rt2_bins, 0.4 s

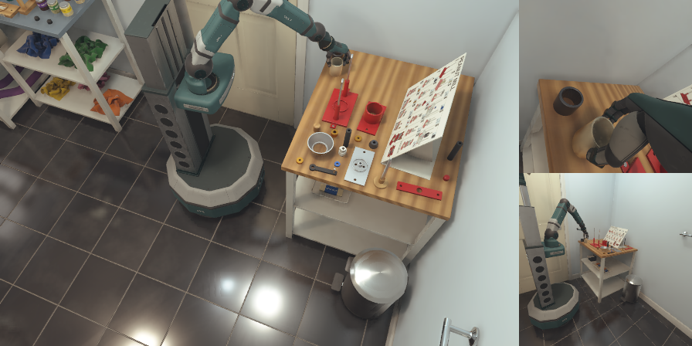R 589 282 824, 0 0 -100, 89 45 0, 49, tips 16 14 124, 24 78 125, 7 78 126. Base. Camera 694 -1070 2125, -19 48 -86, 96 28 -6

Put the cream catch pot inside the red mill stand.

0 102 95 147 128 128 120 163 128 128 128 128 128 128 128 128 128 128 128 128
